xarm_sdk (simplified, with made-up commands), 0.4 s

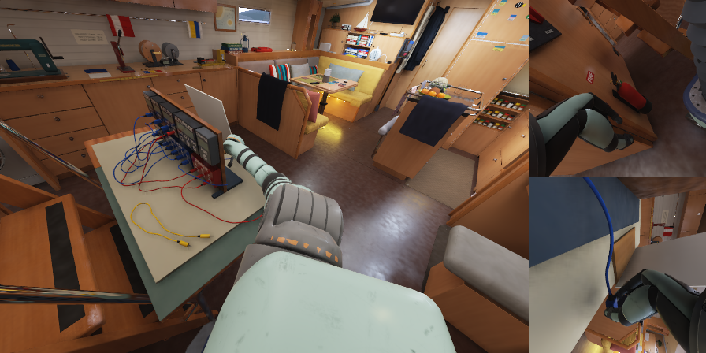R 380 -790 874, -30 -58 -76, 89 -46 0, 4, tips 13 28 104, 14 52 106, 6 38 53. L 130 338 538, 0 0 -100, -99 17 0, 13, tips 13 -21 105, 13 -57 105, 5 -37 62. Base. Head -72 40. Camera 61 -82 1415, 17 -73 -66, -95 -30 8
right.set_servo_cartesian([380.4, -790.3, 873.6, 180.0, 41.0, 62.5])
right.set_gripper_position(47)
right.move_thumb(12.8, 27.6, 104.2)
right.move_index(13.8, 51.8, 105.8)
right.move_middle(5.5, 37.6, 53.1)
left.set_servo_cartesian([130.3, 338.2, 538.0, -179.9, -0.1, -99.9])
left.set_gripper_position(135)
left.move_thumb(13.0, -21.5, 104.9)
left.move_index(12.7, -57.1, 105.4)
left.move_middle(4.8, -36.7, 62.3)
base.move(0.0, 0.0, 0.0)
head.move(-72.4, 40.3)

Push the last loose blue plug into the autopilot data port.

right.set_servo_cartesian([378.5, -789.5, 875.5, 180.0, 40.9, 62.4])
right.set_gripper_position(0)
right.move_thumb(13.7, 35.8, 102.0)
right.move_index(14.3, 43.4, 103.6)
right.move_middle(5.5, 37.3, 52.9)
left.set_servo_cartesian([130.4, 338.0, 538.0, -179.9, -0.1, -99.9])
left.move_thumb(12.6, -21.3, 104.9)
left.move_index(12.6, -56.8, 105.4)
left.move_middle(4.7, -36.8, 62.5)
base.move(0.0, -0.1, 0.0)
